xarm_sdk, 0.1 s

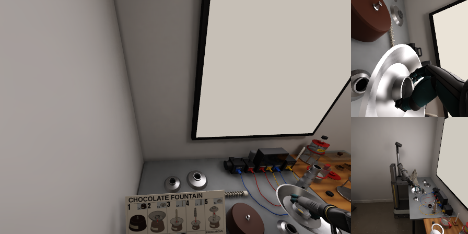R 267 -441 165, 16 -43 -89, 94 35 0, 52, tips 14 8 105, 18 73 106, 3 72 105. Base. Camera 30 152 784, 88 -5 -47, -6 -100 0
arm.set_servo_cartesian([267.5, -441.1, 165.0, -179.8, 27.6, 110.7])
arm.set_gripper_position(547)
arm.move_thumb(13.5, 8.0, 104.6)
arm.move_index(17.6, 72.7, 105.5)
arm.move_middle(3.2, 72.2, 105.2)
base.move(0.0, 0.0, 0.0)

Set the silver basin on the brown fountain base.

arm.set_servo_cartesian([268.4, -351.0, 172.5, -180.2, 27.2, 129.0])
arm.set_gripper_position(393)
arm.move_thumb(14.9, 36.1, 99.5)
arm.move_index(16.9, 52.6, 103.4)
arm.move_middle(3.5, 62.5, 103.8)
base.move(0.1, 0.1, 0.0)
